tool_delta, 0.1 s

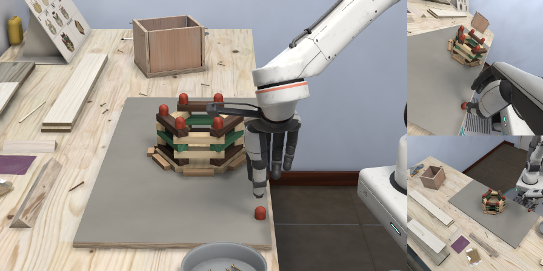R 102 644 1195, -1 100 2, 2 -2 100, 40, tips 21 36 177, 30 97 178, 5 98 178, -18 98 173, -39 100 155. Base. Camera 736, 0 42 91, 100 1 0

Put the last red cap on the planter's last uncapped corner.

R494484518502500501499t500500500m500500500l500501500 B500500500
